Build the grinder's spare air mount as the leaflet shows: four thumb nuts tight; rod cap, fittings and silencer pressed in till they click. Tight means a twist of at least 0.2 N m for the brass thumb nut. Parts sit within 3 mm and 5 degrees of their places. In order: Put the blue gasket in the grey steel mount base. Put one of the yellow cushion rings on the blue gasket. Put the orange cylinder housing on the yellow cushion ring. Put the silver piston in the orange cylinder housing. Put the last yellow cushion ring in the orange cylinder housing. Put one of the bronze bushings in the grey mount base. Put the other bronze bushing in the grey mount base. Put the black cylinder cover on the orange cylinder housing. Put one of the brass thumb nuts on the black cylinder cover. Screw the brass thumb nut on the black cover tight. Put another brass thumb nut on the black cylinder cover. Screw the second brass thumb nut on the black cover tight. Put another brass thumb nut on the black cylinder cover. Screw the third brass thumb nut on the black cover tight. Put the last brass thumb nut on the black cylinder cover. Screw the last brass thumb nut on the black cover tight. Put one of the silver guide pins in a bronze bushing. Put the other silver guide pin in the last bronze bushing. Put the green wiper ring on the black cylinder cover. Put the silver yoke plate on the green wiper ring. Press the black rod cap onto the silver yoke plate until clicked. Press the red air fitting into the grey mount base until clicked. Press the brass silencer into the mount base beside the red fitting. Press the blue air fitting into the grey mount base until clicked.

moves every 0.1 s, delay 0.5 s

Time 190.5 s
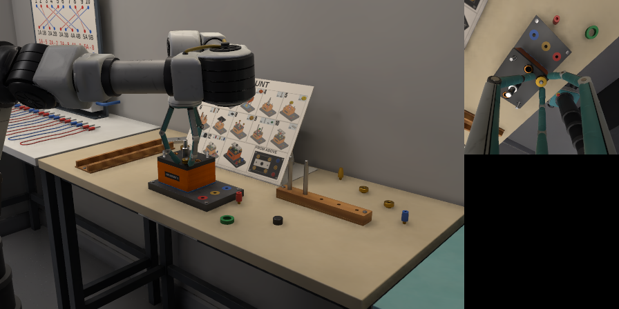C518 R469603568499600500447500415032t500477699i519510699m482511699e494534483

hold
hold
hold
hold
B499498500
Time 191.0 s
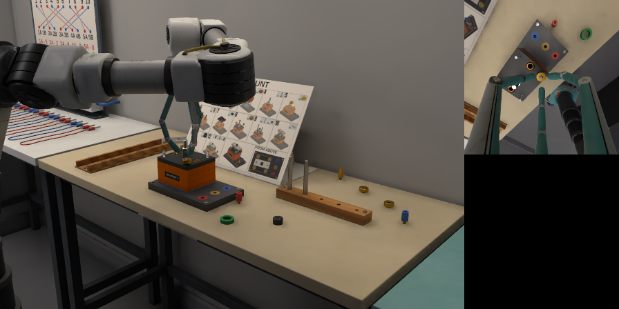C518 R469594568499600500447500415031t500478700i519511699m482511699e495534484

B498491499
B496482497
R502500498500500500500 B493472495
B490463493
B488456492
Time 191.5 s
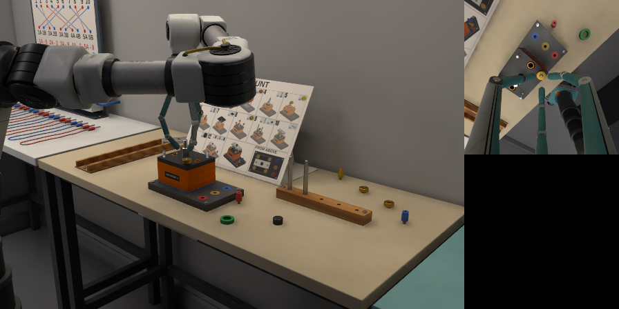C518 R469594568499600500447500415031t500478700i519511699m482511699e495535484

B487450492
B486445491
B485442490
B484440489
B483439489
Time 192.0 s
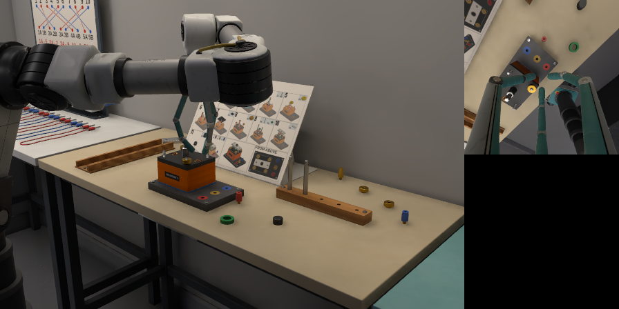C518 R484593557500600500445500416031t500478700i519511699m482511699e508534471

B484440489
B485443490
B486446491
B487451491
B489458492
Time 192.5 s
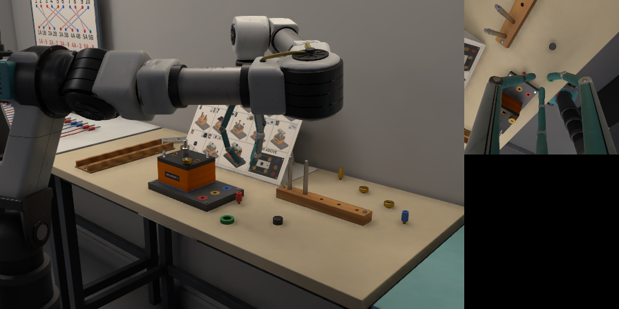C518 R514594534499600500442500419031t500478700i519511699m482511699e535534448

B491466494
B493474496
B496484497
B498493498
hold
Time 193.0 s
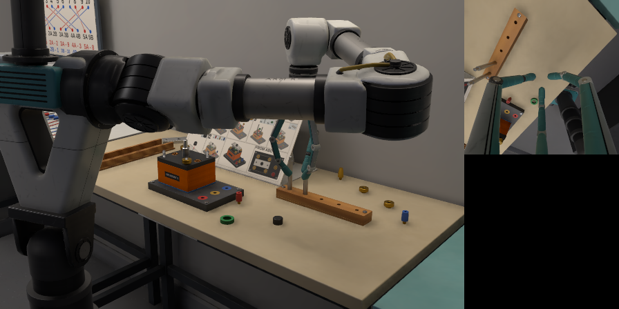C518 R539594513499600500439500421031t500478700i519511699m482511699e557535428

hold
hold
hold
hold
R511497516500498500500e505506512
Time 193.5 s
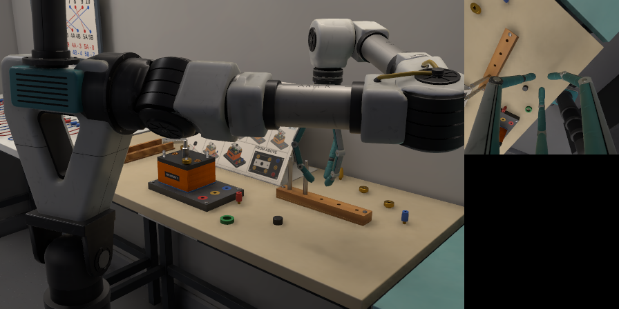C518 R546594507500600500438500421031t500478700i519511699m482511699e564536422

R520496533500496500500t500497499i502501500m497501500
R528500548500494500500i503502500
R531507554500494500500t500497500m497501500
R532512555500494499500
R532514555500494499500
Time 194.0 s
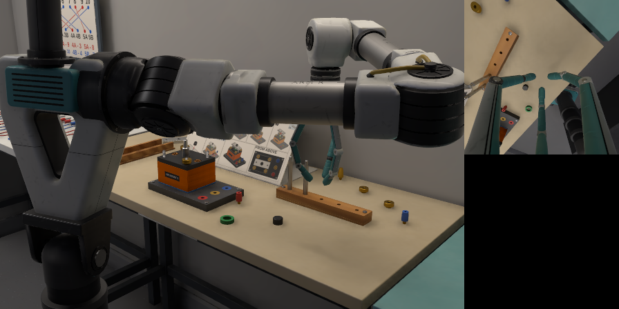C518 R546593508500600500439500421031t500478700i519511699m482511699e564535422

R532516555500494499500
R532517556501495499500e499514550
R532518555501495499500e498507547
R533518555501495498500e496505549
R533518555501494498500
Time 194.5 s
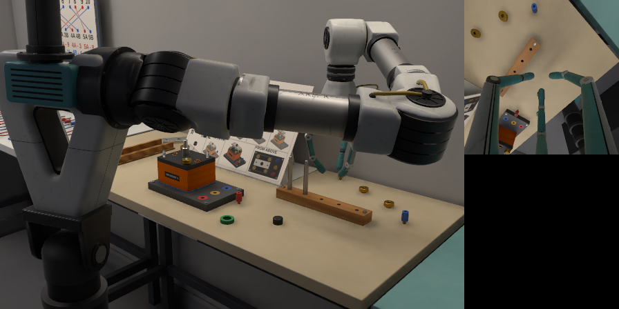C518 R559596528499600500445499416038t500475700i522513699m478512699e567549444

R533519555501494498500
R532520555501494498500
R532522553501495498500
R530527551501495499500
R527530545501495499500
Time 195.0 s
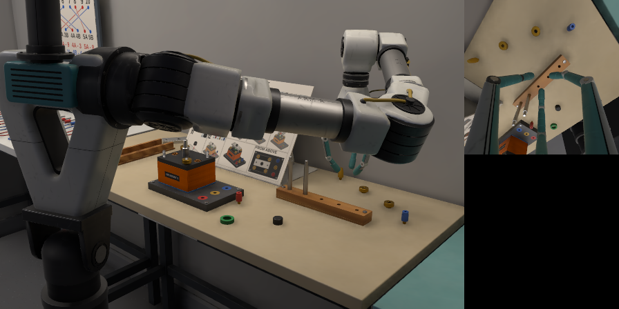C518 R572604550499600499451499413038t500475700i522513699m478512699e566554465

R519526532501496498500
R511517517501497498500
R504509506
hold
hold
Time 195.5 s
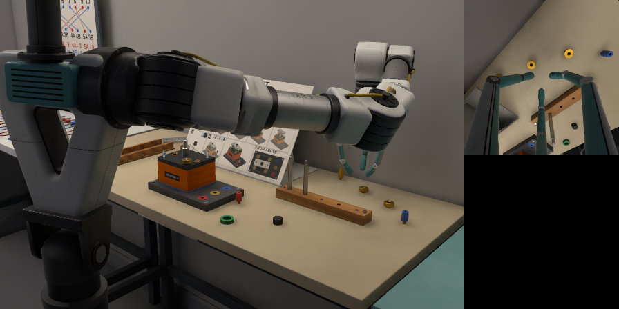C518 R585614571498600499458498409038t500475700i522513699m478512699e560555487

hold
hold
hold
hold
hold
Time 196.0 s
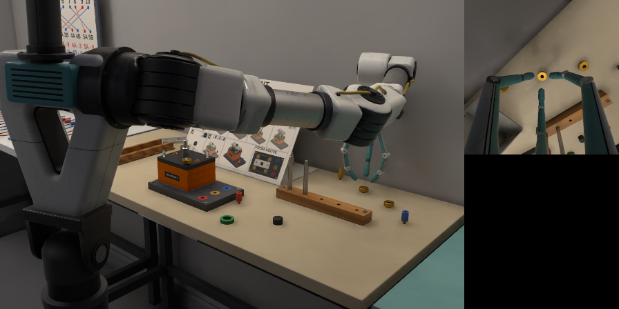C518 R588619576500600500461500408038t500475700i522513699m478512699e558556491

R498498499
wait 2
R498513497
R498525496
R498526496
R498517498t500503500i498499500m502499500
R498508499t500509500i493496500m507496500
Rt500512500i490494500m510494500
Rt500506500i490494500m510495500
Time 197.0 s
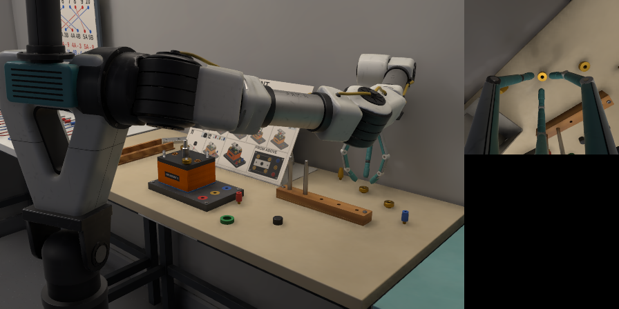C518 R588622575500600500461500408038t500475700i522513699m478512699e558557490

Rt500505498i494497498m506497498
Rt500512495i485492493m515492493
Rt500519492i476487488m524486488
Rt500519493i476486489m525486489
Rm525485489
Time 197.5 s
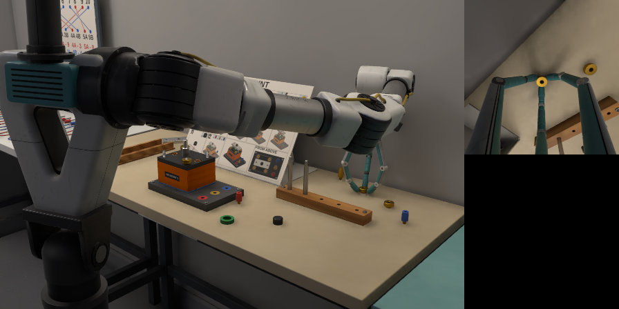C518 R588627575500600500461500408021t500484700i515509700m485508700e558559490

Rt500517494
Ri477487490
hold
R499495499
R497488499500498500500
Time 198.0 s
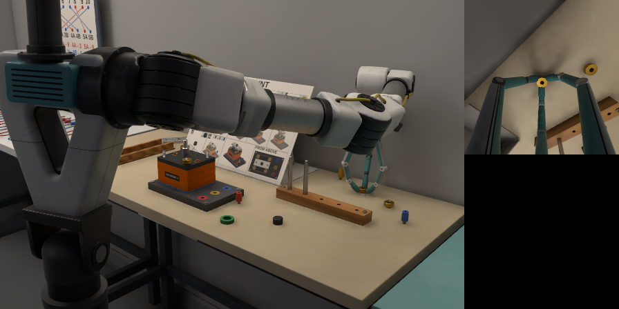C518 R588627575500600500461500408018t500486698i514508698m486508699e558559490

R492469500500485500500
R484452501500470500500
R468446501500457500500
R453450502500451500500i476488490m525485488
R439463502500451499500
R431472503500453500500
R427480503500454500500
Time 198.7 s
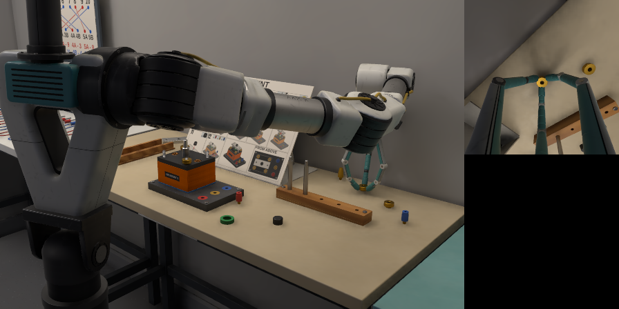C518 R587622575500600500468500405018t500486698i513508698m486508699e559556490

R425483504499455500500e497496509
R424484504499456500500e497489511
R424484503499456501500e496485514
R424484503499456501500e495483516
R424484503499456501500e493483519
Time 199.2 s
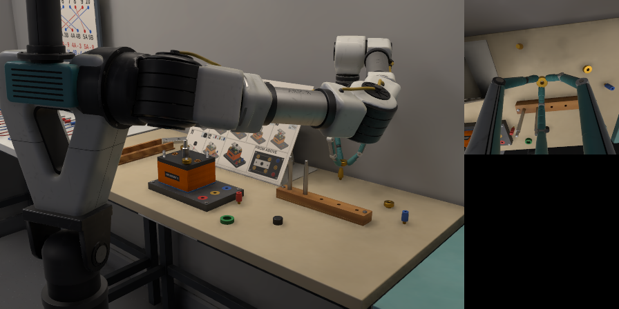C518 R567606576501600501531500405018t500486698i513508698m486508699e560553489

R424484504499456501500e491481522
R424484504500457501500e488480526
R424484503500456500500e485484529
R424485503500456500500e482482531
R424485503499456500500e479481533
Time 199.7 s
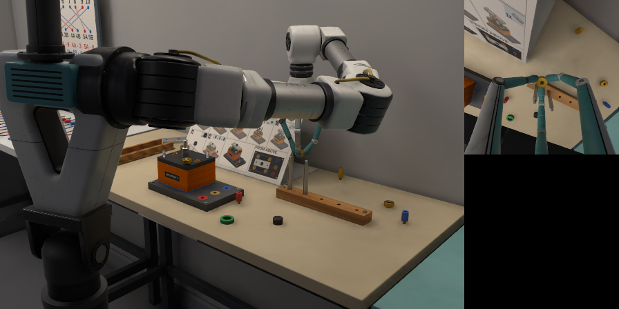C518 R538600578501600500580499440018t500486698i513508698m486508699e558548495

R425484504499456500500e475482536
R425484504499456500500e472485536
R425484503499456500500e470480535
R425484503500457500500t500516495i476488490m526485488e466479536
R424485503500456500500e463482536
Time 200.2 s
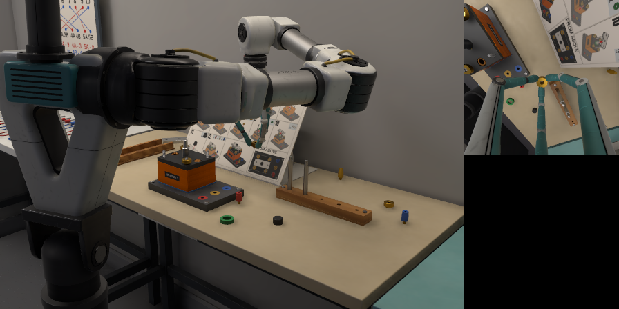C518 R508595580501600501600499496018t500486698i513508698m486508699e551540507

R424488504500455500500
R426493504499453500500
R436508503499451500500
R448522502499451500500
R467527501500463501500
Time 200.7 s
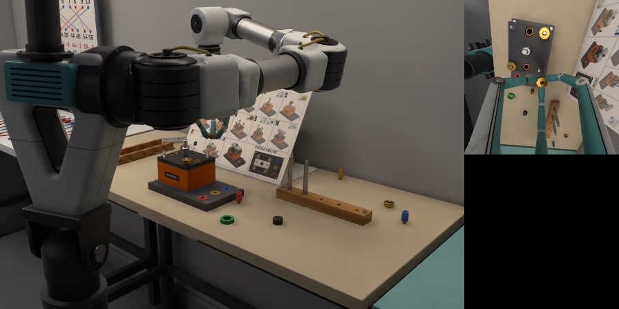C518 R479589582501600500585499553018t500486698i513508698m486508699e538532522

R483522500
R493514499
R497508499
R498504499500499500500
hold
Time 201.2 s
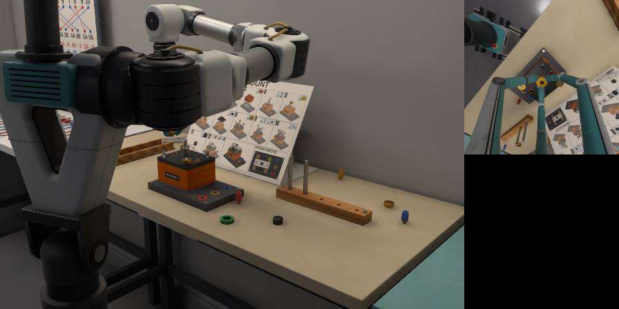C518 R453591584502600500535499594018t500486698i513508698m486508699e524533534

R499501499
hold
hold
hold
hold
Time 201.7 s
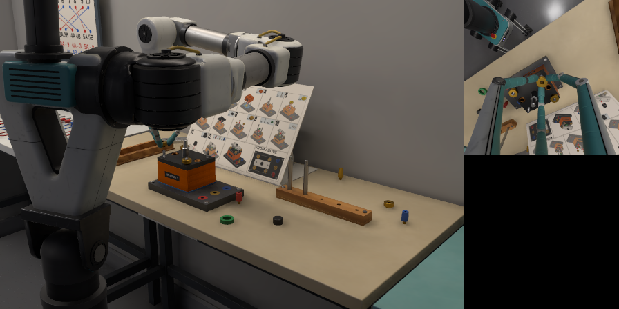C518 R451596584501600500523500597018t500486698i513508698m486508699e523535534

hold
R498499500
hold
hold
Ri477488490m527486487
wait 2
R500499499500500499500
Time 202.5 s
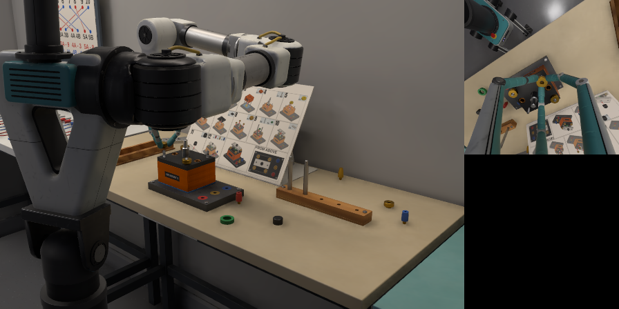C518 R451597584501600500523500597018t500486698i513508698m486508699e523535534

R501500499
R501502499
R500505499
R499508499
R499509499
R499510499
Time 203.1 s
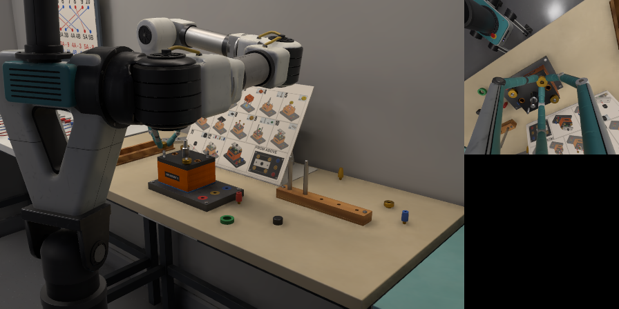C518 R451597584501600500523500597018t500486698i513508698m486508699e523535534

R499511499
hold
hold
hold
hold
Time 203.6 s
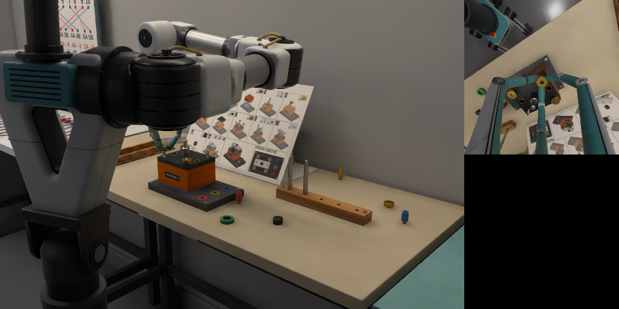C518 R452599584502600500523500597018t500486698i513508698m486508699e524537534

R498500500500523499500
R498499501500546499500t499512496i480491492m522487490
R498499501500564500500t499509497i484494494m518489492
R498499501500571500500t499509497m519488491
R499499501500574500500t499510497
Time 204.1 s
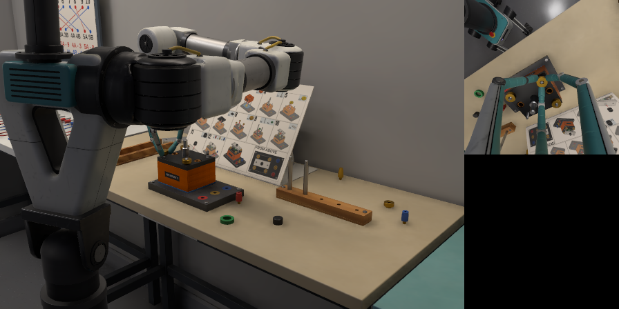C518 R452602584502600500523500597018t500486698i513508698m486508699e524538534

R499499501500575500500t499510497
R499499501500575500500
R500499501500575500500t499512496i482492493m522488490
R500499501500575499500t499514496i479491492m525486489
R500499501500576499500t499512496i482492493m523488490
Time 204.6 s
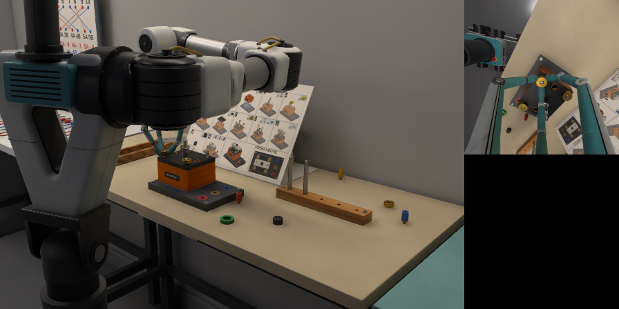C518 R452602584501600499578500562018t500485698i513508698m486508699e523539534

R500499501500576499500t499514496i479491492m525486489
R501499500500576500500t499516495i476489490m527485487
R501499500500575500500t499516495
R501500500500575500500t499515495
R501500499500575499500t499515495
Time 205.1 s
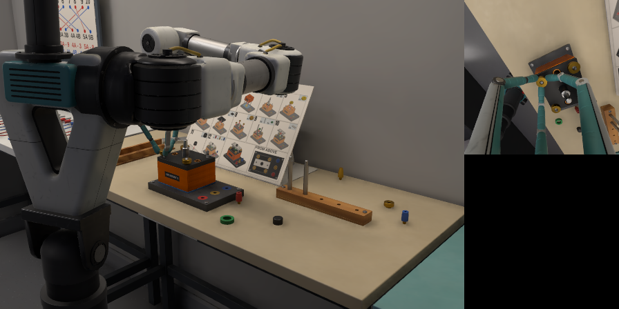C518 R452602584500600498594500466018t500486698i513508698m485508699e523540534

R500499499500576499500
R500499499500576499500
R500499498500576500500
R500499498500576500500
R499499498500575500500
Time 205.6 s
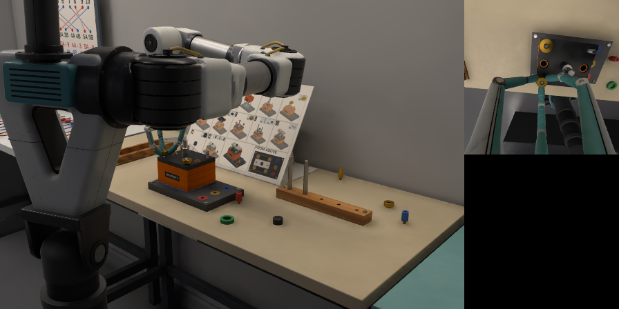C518 R452602584498600499519499402018t500486698i513508698m486508699e525541533

R499499498500575500500
R499500498500575500500
R498500498500576500500
R498499499500572500500t499511496i482491493m520488491
R498499500499551500500t500504499i494497498m507496498
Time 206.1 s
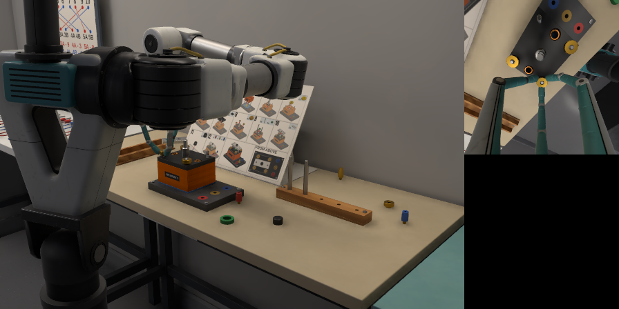C518 R452602584498600501426499433018t500486698i513508698m486508699e526542532

R498498501498524500500t500499500i500501500m499500500
R498498502498488500500t500499500i500501500m499500500
R498497501498459499500t500498500i500501500m498500500
R498496501499440499500t500498500i501501500m498501500
R498496500500432500500i501501500
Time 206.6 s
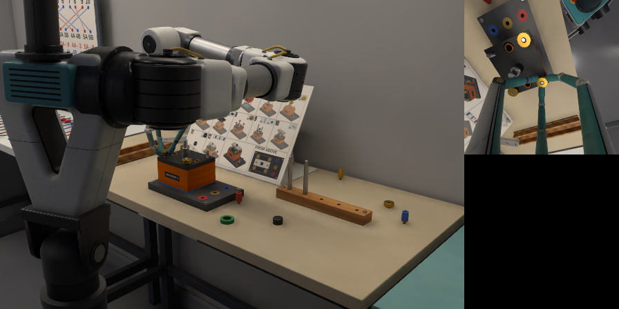C518 R452602584500600502404499526018t500486698i514508698m486509699e525544533

R498497499500429500500
R499498499500428500500t500498500
R499498499500428500500t500497500i501500500m499500500
R499498499500428500500i502500500
R499499499500428500500m499501500
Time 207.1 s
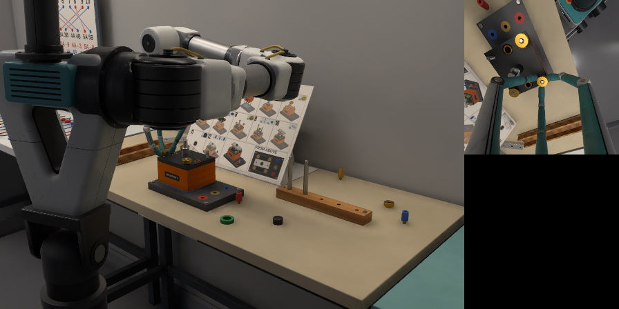C518 R452602584500600500400500496025t500483699i516510699m483510699e524542534

R499499499500427500500t500499500
R498499499500427500500t500499501
R498499500500427500500
R498499500500428500500
R499499500500428500500
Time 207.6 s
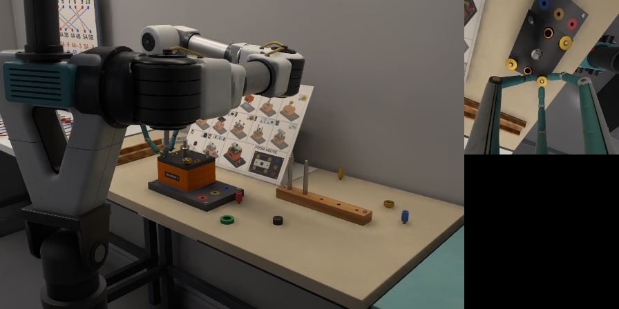C518 R452601584500600500447500415029t500479699i518510699m482510699e524541534

R499499499500428500500
R499499499500427500500
R499499499500427500500
R499499500500427501500
R499499500500428501500
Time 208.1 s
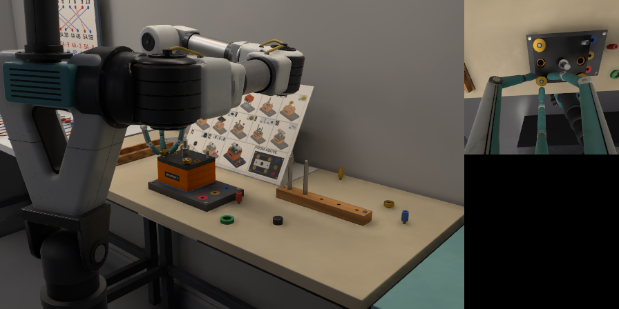C518 R452601584500600500542500409030t500478700i518511699m482511699e524540534

R499499500500428500500
R499500499500428500500
R498500499500427500500
R498501499500427500500
R499502499500427500500
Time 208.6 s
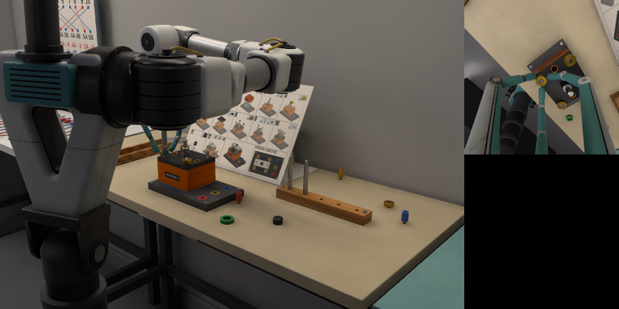C518 R452601584500600500599500485030t500478700i518510699m482511699e524539534

R499502499500428500500
R499502499500431500500t500504500i498499501m501499501
R499501500500448500500t500506500i494497501m506496501
R499500500500467500500t500506499i492495500m508495500
Rt500501500i495497500m505497500
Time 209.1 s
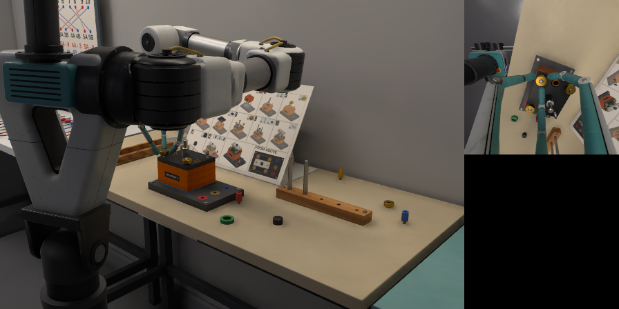C518 R452601584500600500567500574030t500478700i518510699m482511699e524538534

Rt500505499i495497498m505498498
Rt500513496i485491494m515493494
R498499499500499500500t500521492i476486489m524488489
Rt500522491i474484487m527487488
Rt500521492i474483487
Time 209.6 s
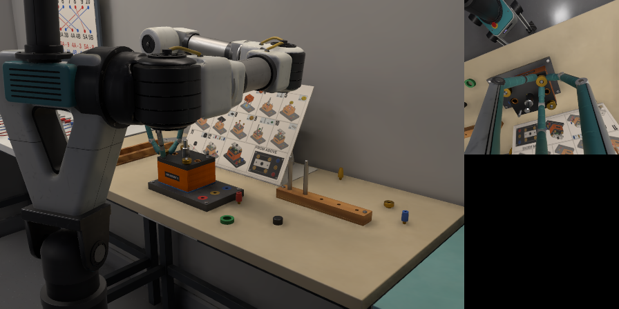C518 R452602584500600500499500600021t500482700i514508700m486507700e525538533

R498499500500504500500
R498499500500522500500t500520493
R498499500500544500500
R498499500500561500500
R498499500500569500500
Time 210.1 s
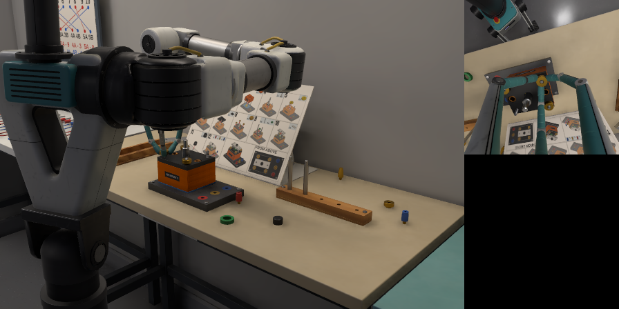C518 R452602584500600500496500600018t500485699i513509700m487506699e525538533

R498499500500572500500
R498499500500574500500m527489489
R499499500500574499500
R499499501500574499500
R499499501500574499500
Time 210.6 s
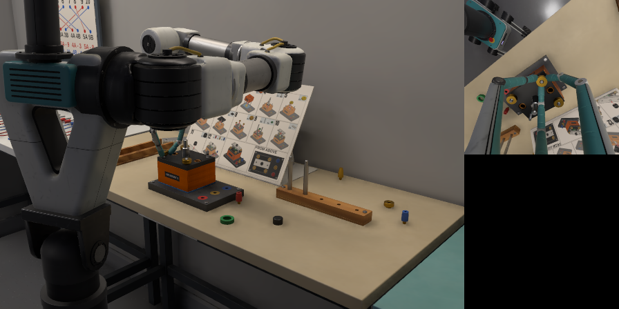C518 R452603584500600500548500588018t500485699i513508700m487506699e525539533

R499499501500575500500
R499499501501575500500
R500499501501575500500
R500499501500574499500
R500499501500574500500t500519493i475482487m527488488
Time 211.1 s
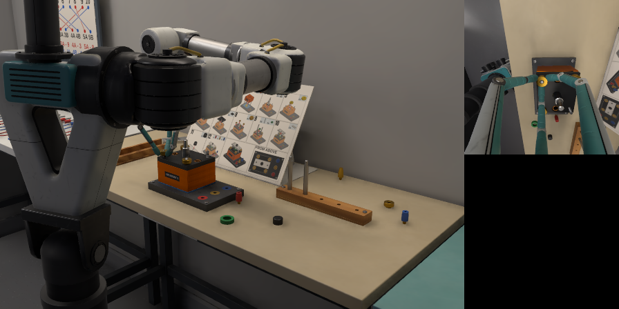C518 R452603584500600499600500508018t500485699i513508700m487507699e524540534

R500499500500574500500
R500499500500575500500
R500499500500575499500
R500499500500575499500
R500499500500574499500
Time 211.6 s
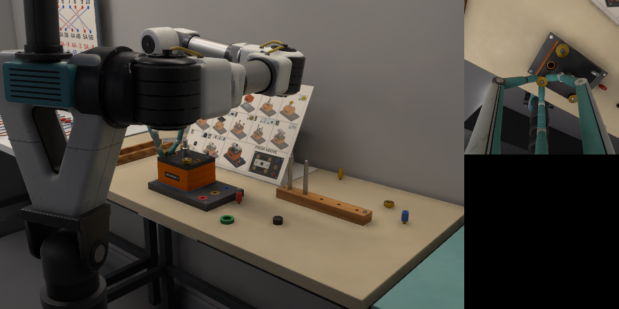C518 R452603584500600500560500420018t500485699i514508700m487507699e524541534

R501499499500574500500i472484487
R501499499500574500500
R501499499500575500500m524486489
R500499499500575500500
R500499498500574500500
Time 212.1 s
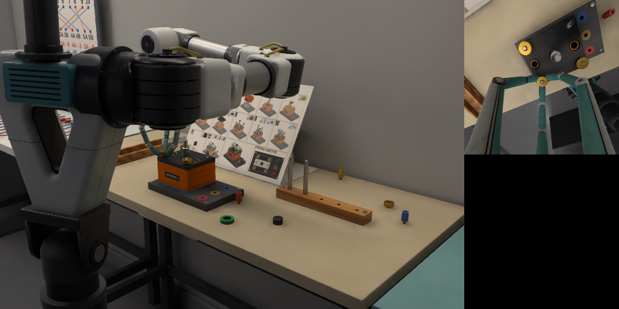C518 R451603584500600500465500406018t500485699i515507700m489508699e524542534

R499499498499574500500
R499499498499569500500t500514495i478488491m519490492
R499498499499549500500t500505499i493496498m507497498
R498498499500523499500t500499500i501500500m500501500
R498497499500488499500t500499500i501500500m499501500
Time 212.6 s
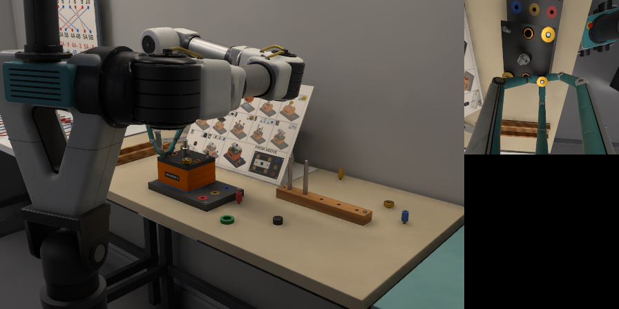C518 R452603584500600501402500480018t500485699i515508700m488508699e524543533

R498497499500459500500t500498500i501500500m499500500
R498496499500440500500t500498500i502501500m499501500
R499496499500432500500t500497500i503502500m498502500
R499497499500429500500m498501499
R499497499500428500500m497501500
